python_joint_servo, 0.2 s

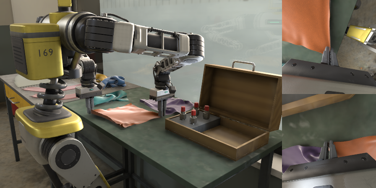R joints 80 19 -109 87 -99 68 -19, 435 -56 781, 0 0 -100, -100 0 0, 5. L joints 69 55 -118 143 45 -75 7, 200 182 784, 0 0 -100, -100 0 0, 2. Torso joints 404. Base. Camera -343 -896 1207, 59 76 -28, 78 -62 -1
right.servo_j([1.397, 0.334, -1.898, 1.518, -1.720, 1.180, -0.328])
right.gripper.move(0.005)
left.servo_j([1.203, 0.961, -2.063, 2.488, 0.784, -1.305, 0.122])
left.gripper.move(0.002)
torso.move(0.404)
base.move(0.000, 0.000, 0.000)

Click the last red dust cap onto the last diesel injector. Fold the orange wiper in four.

right.servo_j([1.401, 0.332, -1.901, 1.520, -1.727, 1.182, -0.322])
right.gripper.move(0.017)
left.servo_j([1.203, 0.961, -2.064, 2.487, 0.789, -1.307, 0.120])
left.gripper.move(0.000)
